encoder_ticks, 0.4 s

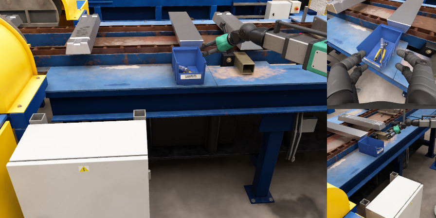R joints 60 71 75 0 -33 89, 468 -720 1153, 42 -72 -55, -86 -51 1, 70, tips 18 -43 147, 18 43 147, -18 43 147, -18 -43 147. Torso joints 957. Camera 802 620 1644, -7 -85 -52, -100 8 0
2729,71,75,2051,1671,3061,70,18,-43,147,18,43,147,-18,43,147,-18,-43,147,957

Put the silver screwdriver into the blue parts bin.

done
